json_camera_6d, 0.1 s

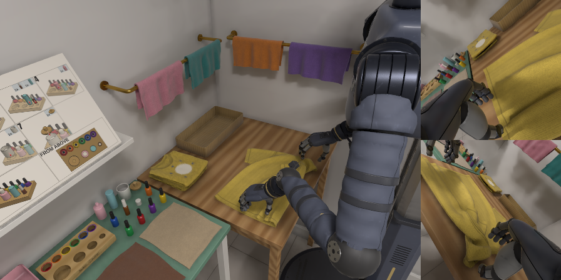R 426 74 1235, -12 74 66, -98 -21 6, 55, tips 15 12 124, 21 82 125, 4 82 125, -13 82 121, -28 85 110. L 168 240 1041, 8 81 57, 83 27 -49, 55, tips 15 -11 124, 21 -82 126, 4 -82 126, -12 -82 122, -28 -84 109. Base. Camera 858, -8 -81 -58
{"right": {"position": [0.426, 0.074, 1.235], "rotation": [-0.179, 0.635, -0.751, -0.977, -0.205, 0.059], "gripper": 0.055, "thumb": [0.015, 0.012, 0.124], "index": [0.021, 0.082, 0.125], "middle": [0.004, 0.082, 0.125], "ring": [-0.013, 0.082, 0.121], "little": [-0.028, 0.085, 0.110]}, "left": {"position": [0.168, 0.240, 1.041], "rotation": [0.554, -0.514, 0.655, 0.829, 0.269, -0.490], "gripper": 0.055, "thumb": [0.015, -0.011, 0.124], "index": [0.021, -0.082, 0.126], "middle": [0.004, -0.082, 0.126], "ring": [-0.012, -0.082, 0.122], "little": [-0.028, -0.084, 0.109]}, "base": [0.000, 0.000, 0.000]}

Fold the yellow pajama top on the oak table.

{"right": {"position": [0.426, 0.054, 1.225], "rotation": [-0.187, 0.631, -0.753, -0.976, -0.205, 0.071], "gripper": 0.055, "thumb": [0.015, 0.012, 0.124], "index": [0.021, 0.083, 0.125], "middle": [0.004, 0.082, 0.125], "ring": [-0.013, 0.082, 0.121], "little": [-0.028, 0.085, 0.110]}, "left": {"position": [0.161, 0.223, 1.030], "rotation": [0.557, -0.513, 0.653, 0.827, 0.271, -0.493], "gripper": 0.056, "thumb": [0.015, -0.012, 0.124], "index": [0.021, -0.082, 0.126], "middle": [0.004, -0.082, 0.126], "ring": [-0.012, -0.082, 0.122], "little": [-0.028, -0.084, 0.109]}, "base": [0.000, 0.000, 0.000]}
